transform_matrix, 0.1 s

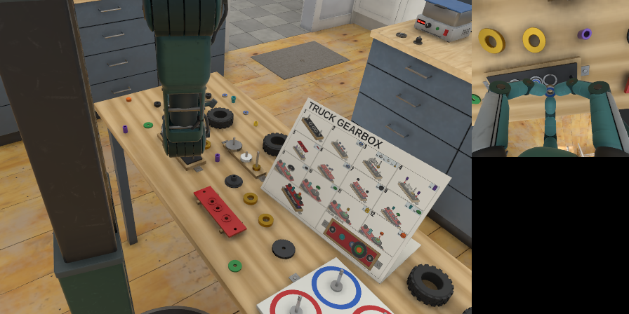R 180 431 61, 0 -1 -100, -43 -91 0, 15, tips 0 -16 137, 14 8 137, -14 8 137. Base. Camera -57 -584 836, 29 72 -63, 94 -33 5
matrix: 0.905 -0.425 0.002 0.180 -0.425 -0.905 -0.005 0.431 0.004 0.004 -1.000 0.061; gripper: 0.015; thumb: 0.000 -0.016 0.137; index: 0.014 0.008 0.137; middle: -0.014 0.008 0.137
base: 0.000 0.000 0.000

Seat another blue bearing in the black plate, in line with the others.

matrix: 0.905 -0.426 0.002 0.180 -0.426 -0.905 -0.005 0.431 0.004 0.003 -1.000 0.057; gripper: 0.000; thumb: 0.000 0.000 0.124; index: -0.007 -0.002 0.119; middle: 0.007 -0.002 0.119
